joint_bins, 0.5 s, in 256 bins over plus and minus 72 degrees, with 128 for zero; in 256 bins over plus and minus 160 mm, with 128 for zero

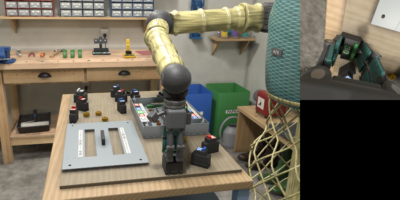R joints 88 8 77 88 -92 -77 90, 702 198 76, 0 0 -100, -17 -99 0, 48. Torso joints 761. Base. Camera 1054 1020 528, -30 -90 -31, -95 31 2

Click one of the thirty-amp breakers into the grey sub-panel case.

127 128 128 128 127 128 128 60 129 128 128 128
